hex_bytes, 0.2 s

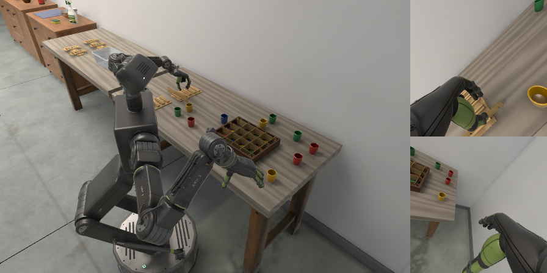R 119 720 665, 0 100 0, 98 0 22, 96, tips 15 -12 123, 21 106 124, 4 106 125, -13 107 122, -28 104 102. L -145 906 1682, 1 100 -1, -85 0 -53, 36, tips 15 -21 124, 24 -72 126, 7 -72 125, -10 -40 66, -22 -39 59. Base. Camera 1012, 0 62 79, 100 0 0

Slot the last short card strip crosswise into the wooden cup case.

8047FB7FD8008008000008008008008008008008008008008008008008008008005DA88C8338057E56A49FF800800800800800800800800800800800800800800800800800800
